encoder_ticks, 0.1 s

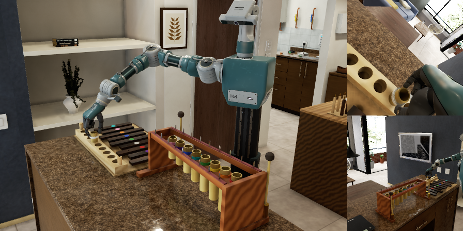R joints 53 103 -76 95 82 -31 21, 408 -595 84, 0 -1 -100, 94 -34 0, 25, tips 15 19 124, 15 75 125, 6 44 74, -10 40 66, -21 39 59. Torso joints 876. Base. Camera 1519 431 663, -83 -45 -32, -48 88 1
2647,3223,1182,3126,2985,1694,2285,25,15,19,124,15,75,125,6,44,74,-10,40,66,-21,39,59,876,0,0,2048

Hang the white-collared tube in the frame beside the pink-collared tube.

2647,3224,1182,3127,2985,1694,2285,19,15,23,124,15,70,125,6,44,74,-10,40,66,-21,39,60,876,0,0,2048
